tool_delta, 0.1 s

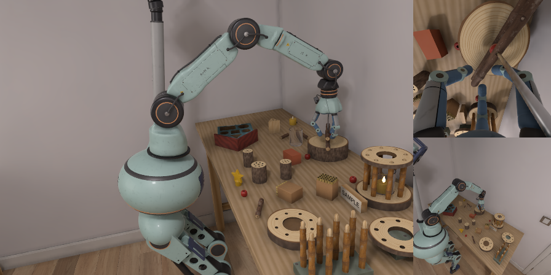R 427 467 1125, 0 100 1, 94 0 -33, 41, tips 0 -29 147, 25 15 147, -25 15 147. Base. Camera 584, -4 35 93, 99 12 0

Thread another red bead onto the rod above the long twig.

R499500483500500500506t500497500i503502500m497501500
